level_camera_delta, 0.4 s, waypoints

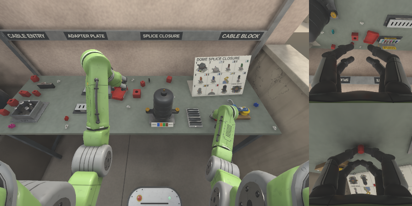R 442 780 479, 25 87 43, -87 0 50, 10, tips 18 -12 146, 18 15 146, -18 4 145, -18 -7 146. L -190 472 479, 0 87 50, -100 0 0, 32, tips 18 24 147, 18 -24 147, -18 -24 147, -18 24 147. Base. Head 0 52. Camera 1604, 0 79 61, 100 0 0

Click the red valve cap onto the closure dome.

R491453501500497500490t500507497i500490497m500491496r500509496 L500500500t500500500i500500500m500501500r500499500 B500500500
